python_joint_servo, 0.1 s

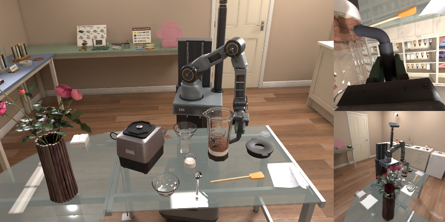R joints -69 48 128 -109 64 -6, 343 294 169, 91 -1 -42, 0 100 -3, 27. Torso joints 586. Base. Camera 1635 140 927, -88 -17 -45, -18 98 -3
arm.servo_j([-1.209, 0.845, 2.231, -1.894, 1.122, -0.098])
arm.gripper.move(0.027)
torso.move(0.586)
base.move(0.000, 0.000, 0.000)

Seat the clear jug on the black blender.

arm.servo_j([-1.209, 0.768, 2.260, -1.853, 1.119, -0.177])
arm.gripper.move(0.000)
